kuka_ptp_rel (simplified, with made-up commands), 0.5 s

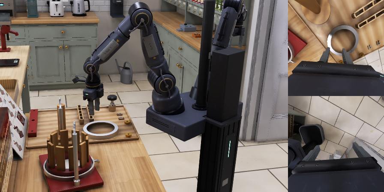R joints 51 -5 -13 90 -10 76 -63, 182 -567 1166, 0 0 -100, 0 -100 0, 110. L joints 65 4 10 118 -12 44 -23, 231 468 999, 3 -7 -100, 41 -91 7, 40. Torso joints 590. Base. Camera -1118 1427 1704, 68 -64 -36, -68 -73 3

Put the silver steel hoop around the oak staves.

R: PTP_REL {A1 -0.01, A2 -0.04, A3 0.01, A4 -0.06, A5 -0.01, A6 0.10, A7 0.01}
L: PTP_REL {A1 -9.41, A2 7.18, A3 5.83, A4 10.99, A5 -12.31, A6 -12.57, A7 23.19}
